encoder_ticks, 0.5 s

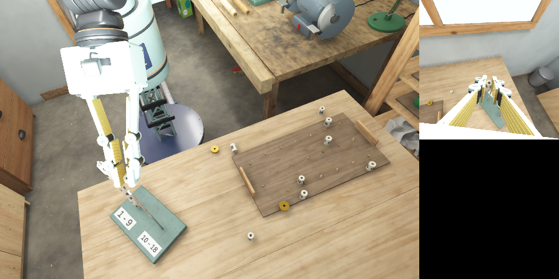R joints -1 30 132 35 -25 -15, 795 -72 366, 62 -23 -75, -36 -93 -1, 16. Torso joints 240. Camera 1100 46 805, -57 12 -81, 36 93 -12
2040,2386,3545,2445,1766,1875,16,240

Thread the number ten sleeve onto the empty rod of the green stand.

2055,2399,3548,2421,1750,1891,0,240
